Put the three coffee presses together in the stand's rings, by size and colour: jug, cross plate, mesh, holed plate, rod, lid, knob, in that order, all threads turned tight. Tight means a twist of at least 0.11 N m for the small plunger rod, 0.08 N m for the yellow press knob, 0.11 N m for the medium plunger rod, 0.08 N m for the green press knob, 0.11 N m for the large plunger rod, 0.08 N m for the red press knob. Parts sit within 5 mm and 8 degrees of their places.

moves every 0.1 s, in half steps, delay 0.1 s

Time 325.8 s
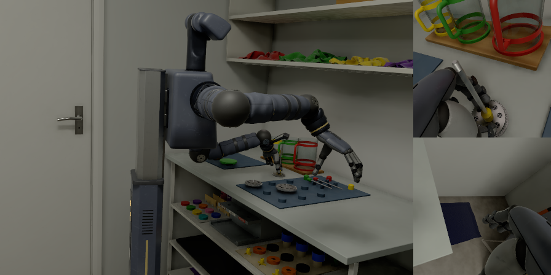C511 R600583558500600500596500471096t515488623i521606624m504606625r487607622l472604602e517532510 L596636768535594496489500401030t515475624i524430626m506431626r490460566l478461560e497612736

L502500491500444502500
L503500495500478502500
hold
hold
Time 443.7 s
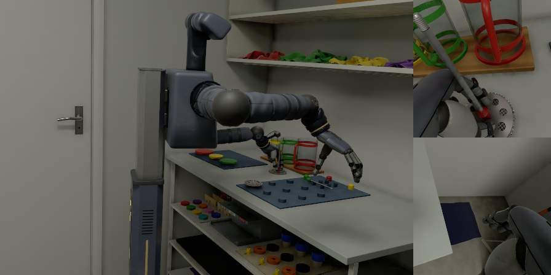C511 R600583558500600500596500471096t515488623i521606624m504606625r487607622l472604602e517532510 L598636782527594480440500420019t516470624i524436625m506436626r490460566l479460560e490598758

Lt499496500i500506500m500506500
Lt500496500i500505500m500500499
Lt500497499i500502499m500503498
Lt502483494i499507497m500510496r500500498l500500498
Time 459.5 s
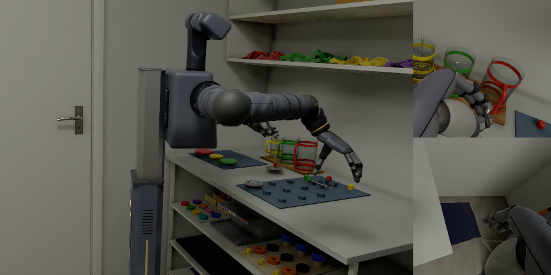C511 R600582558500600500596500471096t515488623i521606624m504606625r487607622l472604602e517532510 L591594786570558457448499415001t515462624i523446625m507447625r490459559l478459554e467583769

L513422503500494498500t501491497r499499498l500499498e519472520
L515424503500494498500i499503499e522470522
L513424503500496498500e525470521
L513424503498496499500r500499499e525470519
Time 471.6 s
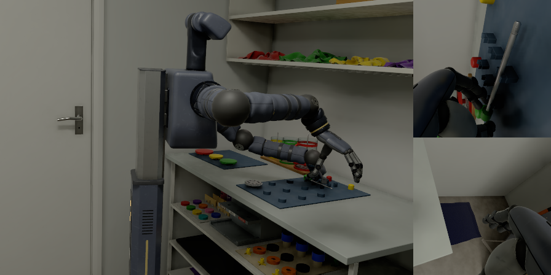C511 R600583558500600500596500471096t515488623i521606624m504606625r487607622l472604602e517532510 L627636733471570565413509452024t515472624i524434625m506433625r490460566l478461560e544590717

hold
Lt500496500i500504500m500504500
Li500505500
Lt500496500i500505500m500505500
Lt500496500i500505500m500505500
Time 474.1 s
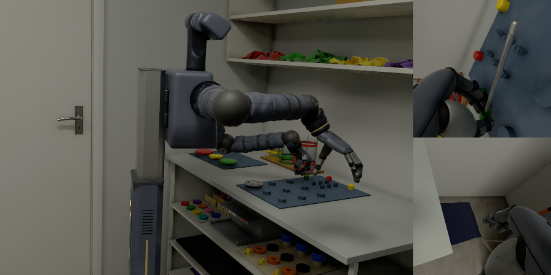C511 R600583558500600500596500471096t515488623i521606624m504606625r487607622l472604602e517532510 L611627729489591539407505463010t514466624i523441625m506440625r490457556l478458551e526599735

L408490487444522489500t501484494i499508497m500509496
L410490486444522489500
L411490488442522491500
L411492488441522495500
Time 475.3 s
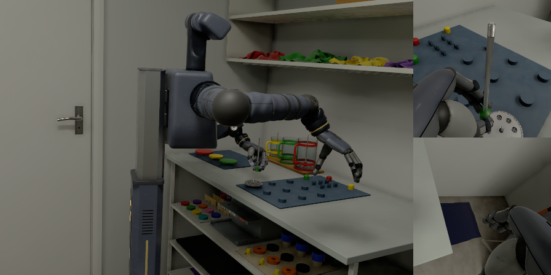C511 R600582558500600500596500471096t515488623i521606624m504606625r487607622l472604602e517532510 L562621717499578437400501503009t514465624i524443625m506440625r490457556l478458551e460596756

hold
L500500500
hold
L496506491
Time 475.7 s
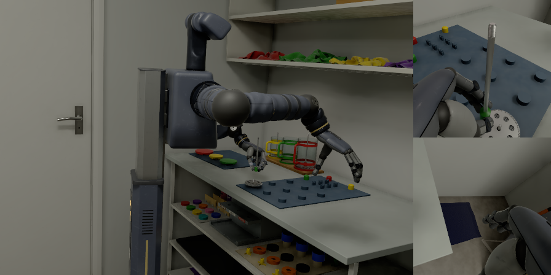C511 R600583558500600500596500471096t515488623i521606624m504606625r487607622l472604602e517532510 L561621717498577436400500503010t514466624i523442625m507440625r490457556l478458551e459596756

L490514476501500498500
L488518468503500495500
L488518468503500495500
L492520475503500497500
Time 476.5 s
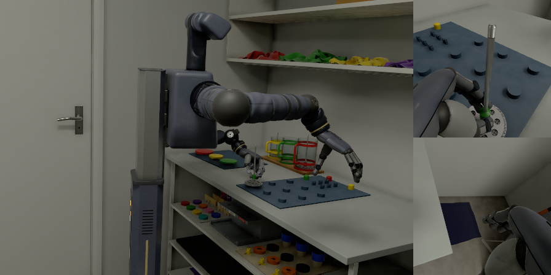C511 R600583558500600500596500471096t515488623i521606624m504606625r487607622l472604602e517532510 L559628709500579438400503503010t514466624i523442625m507440625r490457556l478458551e456599751

hold
L500502502
L500506502
L500508500
L500508500
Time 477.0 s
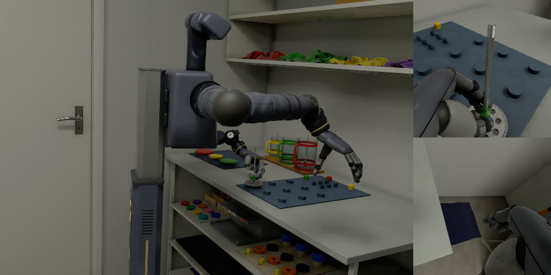C511 R600583558500600500596500471096t515488623i521606624m504606625r487607622l472604602e517532510 L559629709500579438400503503010t514466624i523442625m507440625r490457556l478458551e456599750

L500510500
L500512500t500487496m499507497
L500498500t500485495i499506498m499508497
hold
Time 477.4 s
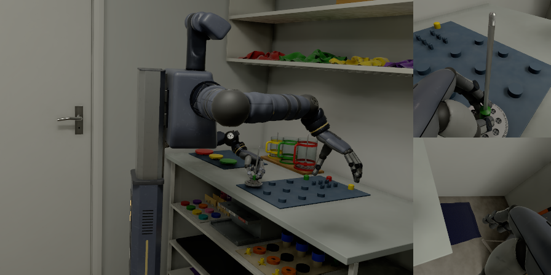C511 R600583558500600500596500471096t515488623i521606624m504606625r487607622l472604602e517532510 L559630709501578438400503503009t516465624i523442625m507441625r490457556l478458551e456599750

hold
Lt500485495
L498500500
hold
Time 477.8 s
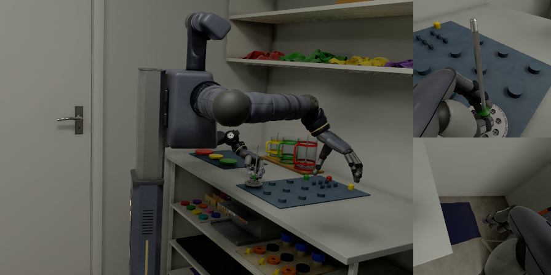C511 R600583558500600500596500471096t515488623i521606624m504606625r487607622l472604602e517532510 L559629709500579438400503504009t515465624i523442625m507441625r490457556l478458551e456599750

L500498500t499490497i500504499m499507497
L500494500
L500490500
L500492500i499503499
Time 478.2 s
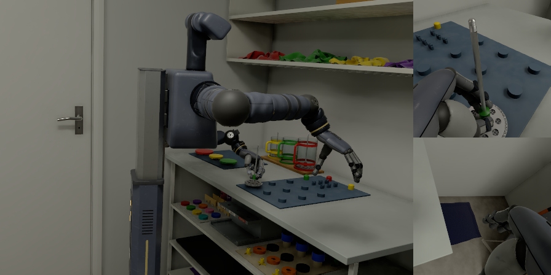C511 R600583558500600500596500471096t515488623i521606624m504606625r487607622l472604602e517532510 L559628709500579438400503503009t514465624i524443625m506440625r490457556l478458551e456599750

L500496500
hold
hold
L498500500
L497504503
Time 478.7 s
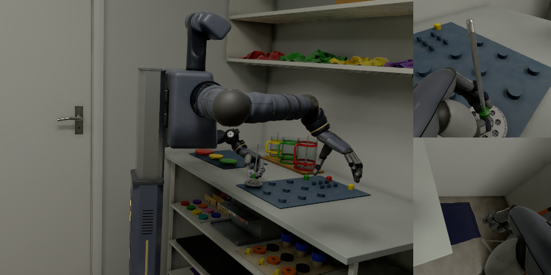C511 R600583558500600500596500471096t515488623i521606624m504606625r487607622l472604602e517532510 L559628709500579438400503503009t514465624i524442625m506440625r490457556l478458551e456598751

L497506503
L499508502
L500510500
L500510500
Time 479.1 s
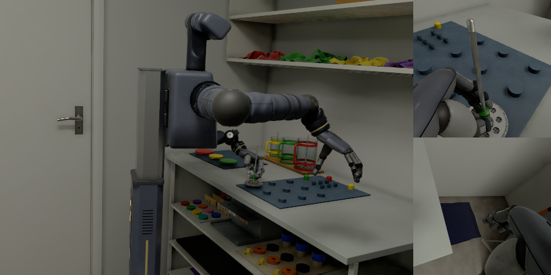C511 R600583558500600500596500471096t515488623i521606624m504606625r487607622l472604602e517532510 L558629710500579438400503504009t514465624i524442625m506440625r490457556l478458551e455598751

L500510500
L500510500
L500508500
hold
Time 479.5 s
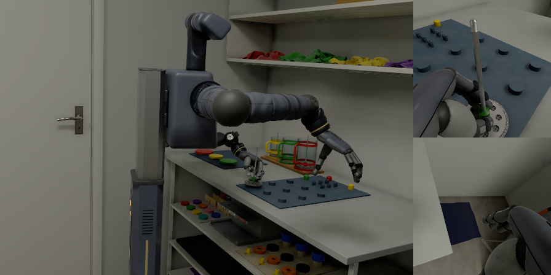C511 R600583558500600500596500471096t515488623i521606624m504606625r487607622l472604602e517532510 L559631710500579438400503503009t514466624i524442625m506441625r490457556l478458551e455599750

L500500500t500487496i499504499
hold
hold
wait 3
L502500501500524500500t499489497m500506498
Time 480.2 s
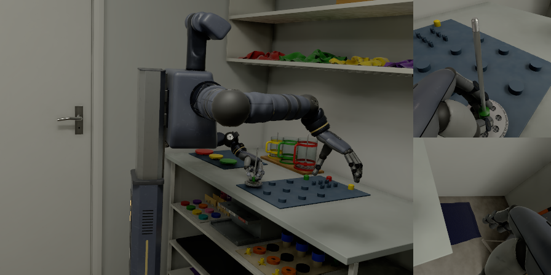C511 R600583558500600500596500471096t515488623i521606624m504606625r487607622l472604602e517532510 L559631710500579438400503503009t514465624i523442626m506441625r490457556l478458551e455599750

L504502501500548500500
L506502501500558500500t500488496m500507497
L506502499500558500500t500486495i500504498m500508497
L506504499500558500500t500485495i500505498
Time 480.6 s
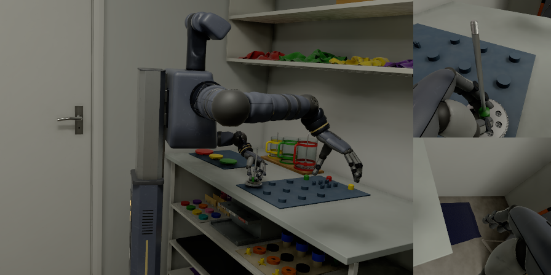C511 R600582558500600500596500471096t515488623i521606624m504606625r487607622l472604602e517532510 L559631710480579442407503537009t514466624i523443626m506441625r490457556l478458551e466597757

L505504497500558500500t500484494i499505498
L505504497500558502500
L505504497500554502500
L503502497500534500500
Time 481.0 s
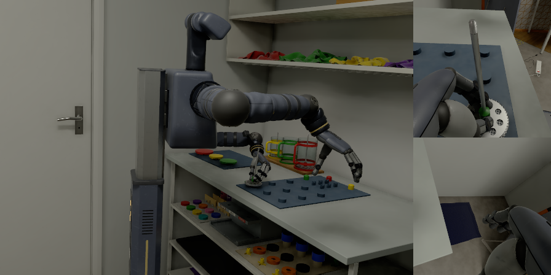C511 R600582558500600500596500471096t515488623i521606624m504606625r487607622l472604602e517532510 L559631710457579456431503572009t514465624i524443625m506441625r490457556l478458551e484598759

L500496498
L497488497
L498478499t500487496i499504499
L500472500t501490497i500503499m499508497
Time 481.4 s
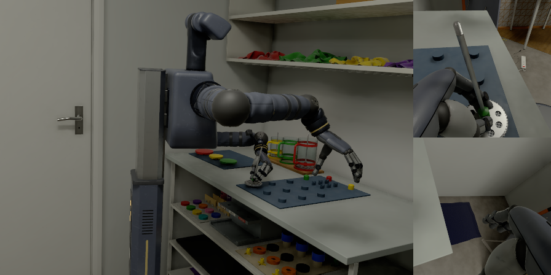C511 R600583558500600500596500471096t515488623i521606624m504606625r487607622l472604602e517532510 L559630710453579460439503579008t513465624i524443625m506440626r490457556l478458551e491597758

L500476500
L500486500500500502500
hold
hold
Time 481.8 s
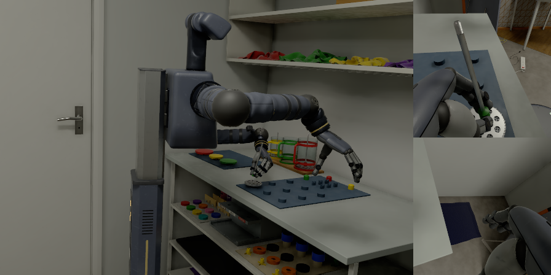C511 R600583558500600500596500471096t515488623i521606624m504606625r487607622l472604602e517532510 L559625710452578460439503579009t514465624i524443625m506440626r490457556l478458551e491596759

hold
L500498498501500487500
L497498497505500476500
L493498496506500474500
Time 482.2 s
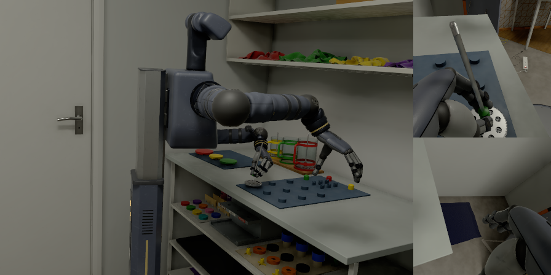C511 R600583558500600500596500471096t515488623i521606624m504606625r487607622l472604602e517532510 L559625709457582461439506579009t514465624i524443625m506440626r490457556l478458551e490596760

L493500496505500476500e468504497
L498508499503500485500
L500516498501500494500
L500512500
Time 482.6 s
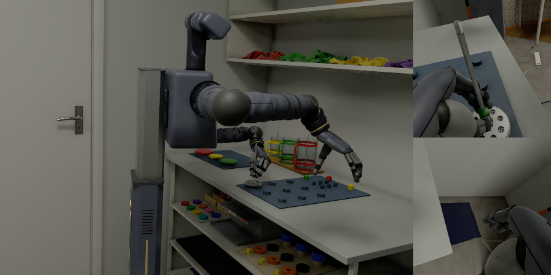C511 R600582558500600500596500471096t515488623i521606624m504606625r487607622l472604602e517531510 L559627709469588464440512579009t514465624i524443625m506440626r490457556l478458551e484597759

L500504500
hold
hold
L500502500
L500504500
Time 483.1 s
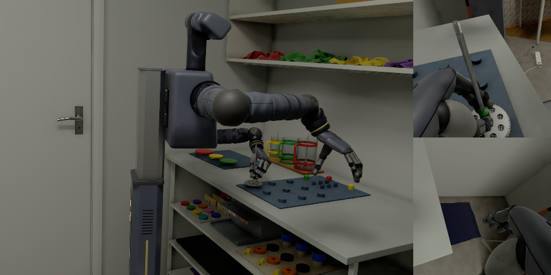C511 R600583558500600500596500471096t515488623i521606624m504606625r487607622l472604602e517531510 L559628709470588464440512579009t514465624i524443625m506440626r490457556l478458551e484597759

L500508500
L500508500
L498508500
L498508500
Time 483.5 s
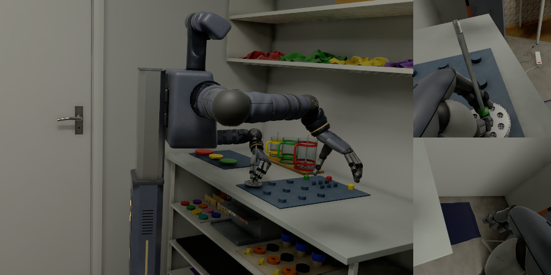C511 R600583558500600500596500471096t515488623i521606624m504606625r487607622l472604602e517531510 L559629709470588464440512579009t514465624i524443625m506440626r490457556l478458551e484597759

L500498500t500488496i499504499m500509496
L500498500
hold
hold
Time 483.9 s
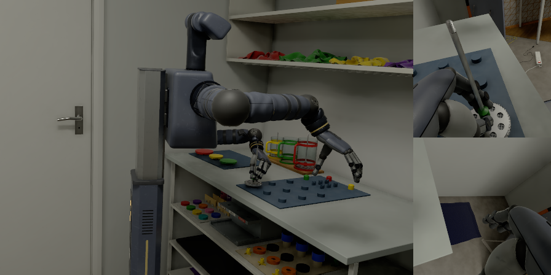C511 R600583558500600500596500471096t515488623i521606624m504606625r487607622l472604602e517531510 L559629709470588464440512579008t515465624i524443625m506440626r490457556l478458551e484597759

hold
hold
L498492500t499491497i499503499m500508496
L498486500
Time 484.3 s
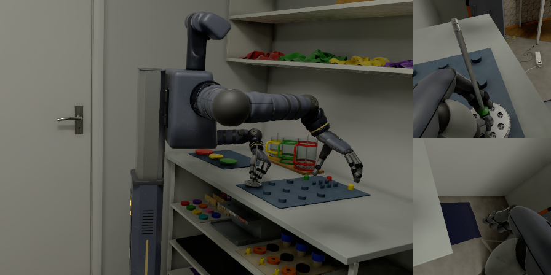C511 R600583558500600500596500471096t515488623i521606624m504606625r487607622l472604602e517531510 L559629709470588464440512579008t515465624i524443625m506440626r490457556l478458551e484597759

L500488500
Lt500490497
hold
hold
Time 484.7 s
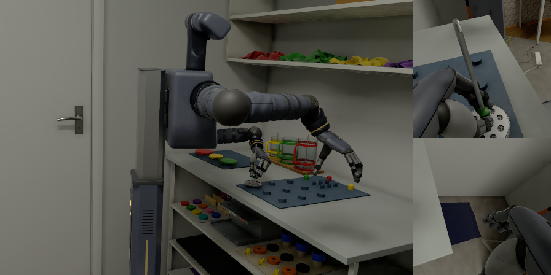C511 R600583558500600500596500471096t515488623i521606624m504606625r487607622l472604602e517531510 L558627709470588464440512579009t515465624i524443625m506441625r490457556l478458551e484597759

L500502500
L498506500
L496508501
L498508500
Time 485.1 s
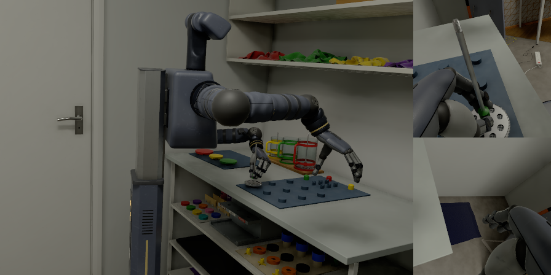C511 R600583558500600500596500471096t515488623i521606624m504606625r487607622l472604602e517531510 L558628709470588464440512579009t515465624i524443625m506441625r490457556l478458551e484597759

L500508500
L500508500
L500508500
L500500500t499488496i499504498
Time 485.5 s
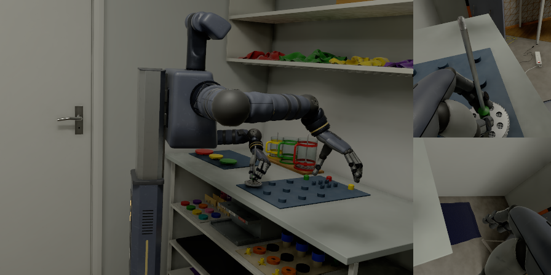C511 R600582558500600500596500471096t515488623i521606624m504606625r487607622l472604602e517531510 L558629709470588464440512579009t515465624i524443625m506441625r490457556l478458551e483597759

Lt499487496m500508496
hold
hold
hold
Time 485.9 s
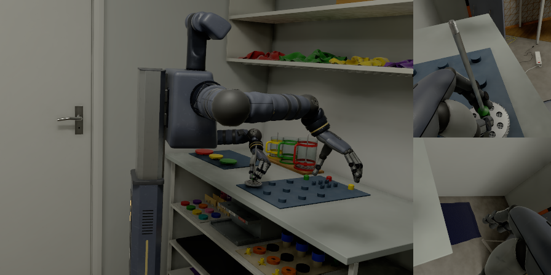C511 R600583558500600500596500471096t515488623i521606624m504606625r487607622l472604602e517531510 L558629709470588464440512579008t515465624i524443625m507441625r490457556l478458551e483597759

hold
L498492500t499490497i499503500m499508497
L498486500
hold
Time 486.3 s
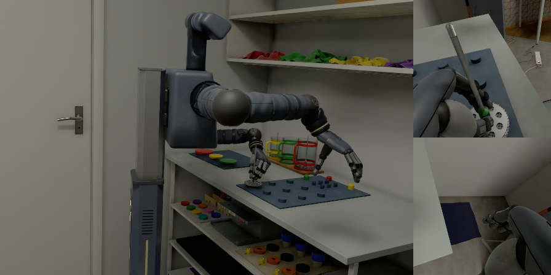C511 R600583558500600500596500471096t515488623i521606624m504606625r487607622l472604602e517531510 L558628709470588464440512579009t515465624i524443625m507440625r490457556l478458551e483597759

hold
hold
L502500501
L504504501
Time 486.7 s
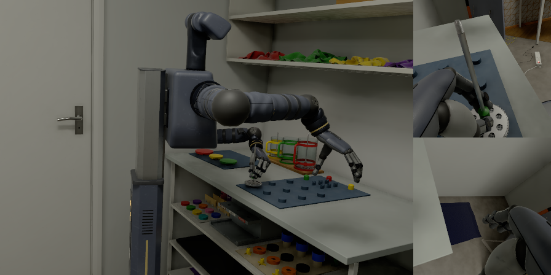C511 R600583558500600500596500471096t515488623i521606624m504606625r487607622l472604602e517531510 L558628709470588464440512579009t514465624i524443626m506441625r490457556l478458551e483597759

L504508501
L504508501
L502508501
L500510500
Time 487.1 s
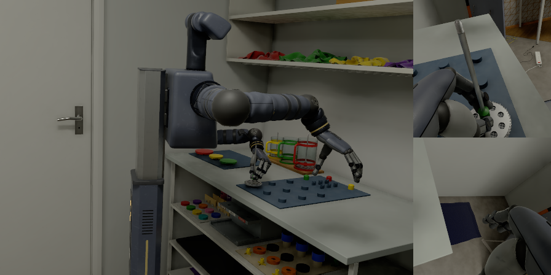C511 R600583558500600500596500471096t515488623i521606624m504606625r487607622l472604602e517531510 L559629709470588464440512579009t514465624i524443626m506441625r490457556l478458551e484597759

L498510500
L500500500t499487496i499504498m499509496
L500498500i499505498
Li499504498
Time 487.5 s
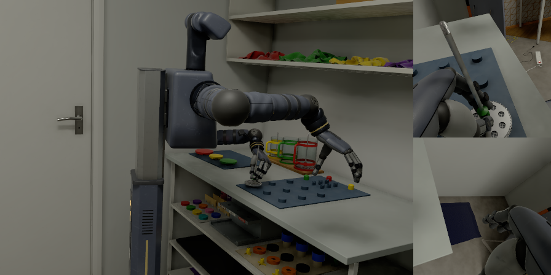C511 R600583558500600500596500471096t515488623i521606624m504606625r487607622l472604602e517531510 L559629709470588464440512579008t515465624i524443625m506441625r490457556l478458551e484597759

hold
hold
hold
L498494500t499490497i500501500
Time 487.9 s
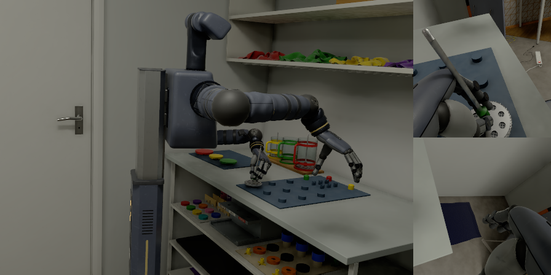C511 R600583558500600500596500471096t515488623i521606624m504606625r487607622l472604602e517531510 L559629709470588464440512579007t515464624i523444625m505440625r490457556l478458551e484597759

L498490500t499491497m501508497
L500492500
hold
hold
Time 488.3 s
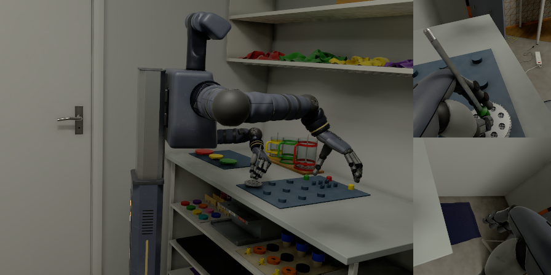C511 R600582558500600500596500471096t515488623i521606624m504606625r487607622l472604602e517531510 L559628709470588464440512579008t515465624i524444625m507440626r490457556l478458551e484597759

hold
L498500500t498491497
L494502501
L494504501i499501499
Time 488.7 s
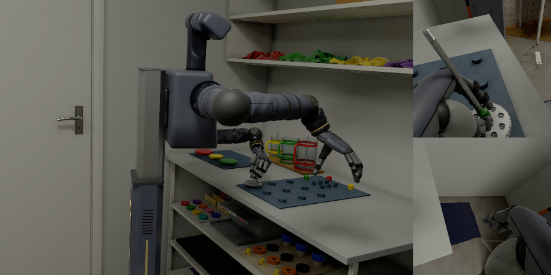C511 R600583558500600500596500471096t515488623i521606624m504606625r487607622l472604602e517531510 L559628709470588464440512579008t514465624i524444625m507440626r490457556l478458551e484597759

L496506501t499491497
L498508500
L500510500
L500510500
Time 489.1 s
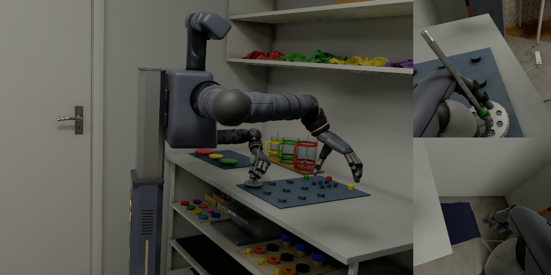C511 R600582558500600500596500471096t515488623i521606624m504606625r487607622l472604602e517531510 L558629710470588464440512579009t514465624i523443625m507440625r490457556l478458551e483597759

L500498500t499488496i500503499m499509495
Lt499487496m499509496
hold
hold
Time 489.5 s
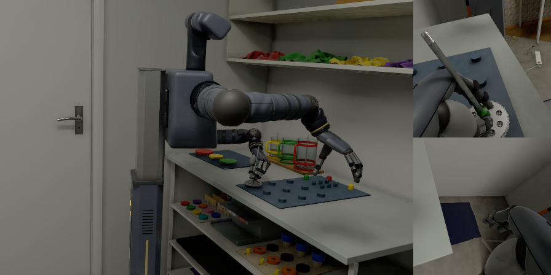C511 R600583558500600500596500471096t515488623i521606624m504606625r487607622l472604602e517532510 L558629710470588464440512579008t514465624i524443625m507440625r490457556l478458551e483597759

hold
hold
L500494500
L500488500
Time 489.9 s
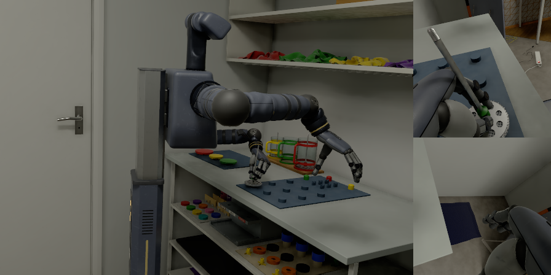C511 R600583558500600500596500471096t515488623i521606624m504606625r487607622l472604602e517531510 L558629709470588464440512579008t514465624i524443625m507440625r490457556l478458551e483597759

L500490502
hold
hold
L500500500
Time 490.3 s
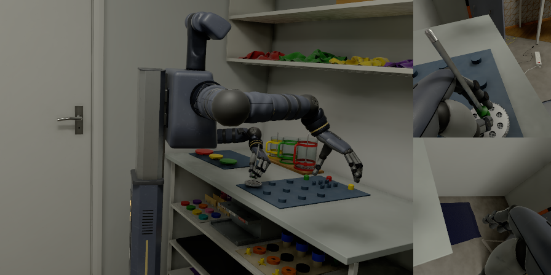C511 R600583558500600500596500471096t515488623i521606624m504606625r487607622l472604602e517531510 L558628710470588464440512579008t514465624i524443625m507440625r490457556l478458551e483597760

hold
L500502502
L503506503
L502508501
L500508500
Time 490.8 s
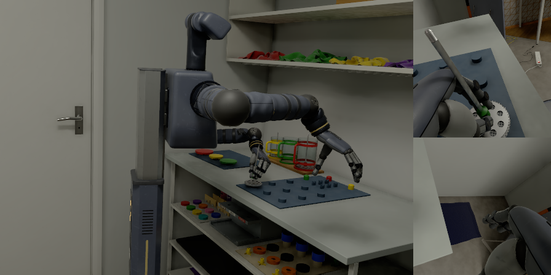C511 R600583558500600500596500471096t515488623i521606624m504606625r487607622l472604602e517531510 L558629710470588464440512579008t514465624i524443625m507440625r490457556l478458551e483597759

L500508500
L500510500
L500510500
L500510500t500487495m499511495
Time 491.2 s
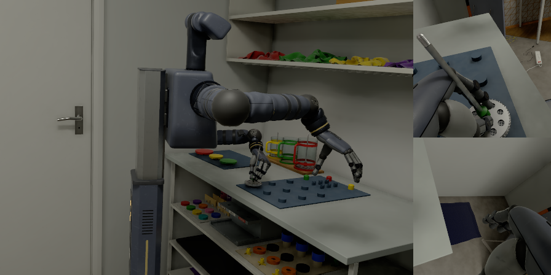C511 R600583558500600500596500471096t515488623i521606624m504606625r487607622l472604602e517531510 L558630710470588464440512579008t514465624i524443625m507440625r490457556l478458551e483597759

hold
L498502500
L498500500t500490497i499502500m499509496
Li499501500
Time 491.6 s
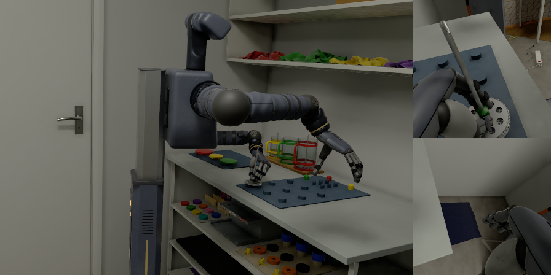C511 R600583558500600500596500471096t515488623i521606624m504606625r487607622l472604602e517531510 L558631710470588464440512579008t514465624i524443625m506440625r490457556l478458551e483597759

Lt500492498m500508497
Lt500496499i500501500m500503499
Lt500500499i501500500m500499500
Lt500501500i501498500m500498500
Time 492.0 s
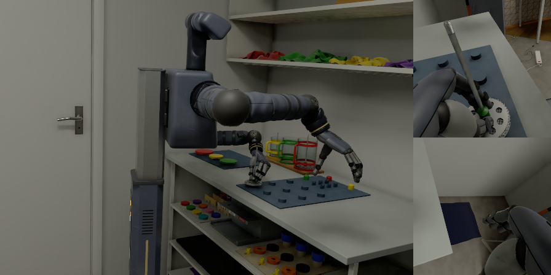C511 R600583558500600500596500471096t515488623i521606624m504606625r487607622l472604602e517531510 L558631710470588464440512579009t515466624i524442626m506440625r490457556l478458551e483597759

Lt500503500i500497500m500497500
Lt500504500i500496500m500496500
Lt500508500i500491500m500492500r500502504l500501503
Li500492500m500494500r500501503
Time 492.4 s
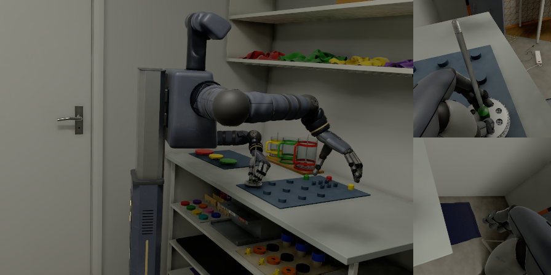C511 R600583558500600500596500471096t515488623i521606624m504606625r487607622l472604602e517531510 L558631710470588464440512579017t514469624i524439625m506436625r490457556l478458551e483597759

Lr500502507l501502506
Li499497500r500500504
Lr500500504l500500503
Lt501501501r500500502l500500502
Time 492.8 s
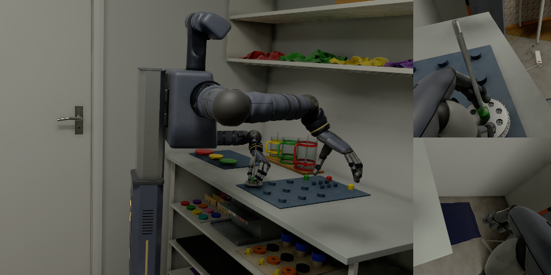C511 R600583558500600500596500471096t515488623i521606624m504606625r487607622l472604602e517531510 L558631710470588464440512579029t514475624i524431625m506431625r490459562l479461557e483597759

Lr500500502l500500502
Ll501501502
L500500500502498500500t500501500r500501501
L500498500506480509500r500501501
L502498501512458518500
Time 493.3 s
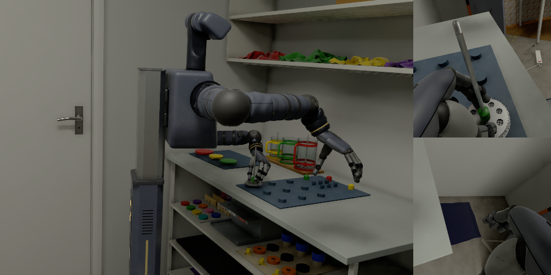C511 R600583558500600500596500471096t515488623i521606624m504606625r487607622l472604602e517531510 L558631710470588464440511579029t515475625i523431625m506431625r490459565l479461559e483597759

L500498502508444517500r500501501
L499496502500442508500
L497498503497442503500
L495500503497442503500e428502482
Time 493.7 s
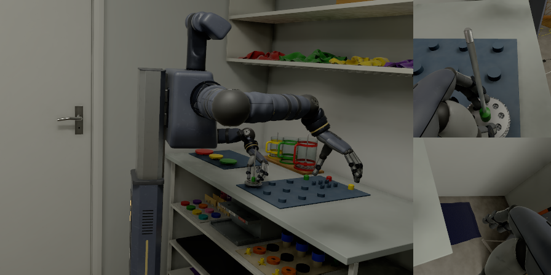C511 R600583558500600500596500471096t515488623i521606624m504606625r487607622l472604602e517531510 L559631710475587458414501552030t515476625i523431625m506431625r490460566l479461559e474596760

L495500503494442501500
L494500501494442501500
L496500501498460500500
hold
